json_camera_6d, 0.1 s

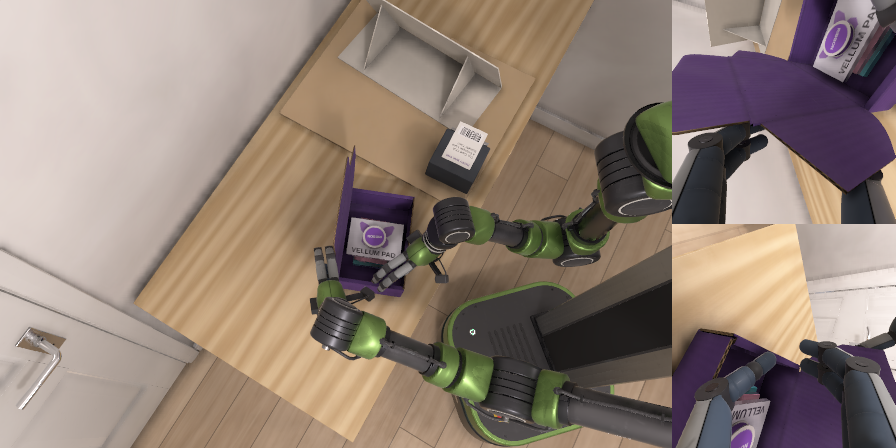R 111 129 1268, -70 61 37, -46 1 -89, 25, tips 0 -17 145, 12 25 147, -12 25 146. L -23 79 1190, -13 -66 74, 7 74 67, 34, tips 0 26 145, 12 -25 146, -12 -25 146. Base. Camera 2144, 0 -33 -94
{"right": {"position": [0.111, 0.129, 1.268], "rotation": [0.543, 0.793, -0.277, -0.461, 0.006, -0.888], "gripper": 0.025, "thumb": [0.000, -0.017, 0.145], "index": [0.012, 0.025, 0.147], "middle": [-0.012, 0.025, 0.146]}, "left": {"position": [-0.023, 0.079, 1.190], "rotation": [0.988, -0.144, 0.049, 0.074, 0.741, 0.668], "gripper": 0.034, "thumb": [0.000, 0.026, 0.145], "index": [0.012, -0.025, 0.146], "middle": [-0.012, -0.025, 0.146]}, "base": [0.000, 0.000, 0.000]}

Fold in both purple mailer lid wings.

{"right": {"position": [0.109, 0.134, 1.282], "rotation": [0.546, 0.787, -0.286, -0.427, -0.033, -0.904], "gripper": 0.045, "thumb": [0.000, -0.037, 0.146], "index": [0.012, 0.025, 0.147], "middle": [-0.012, 0.025, 0.146]}, "left": {"position": [0.012, 0.081, 1.187], "rotation": [0.992, -0.119, 0.041, 0.069, 0.787, 0.614], "gripper": 0.034, "thumb": [0.000, 0.026, 0.145], "index": [0.012, -0.025, 0.146], "middle": [-0.012, -0.025, 0.146]}, "base": [0.000, 0.000, 0.000]}
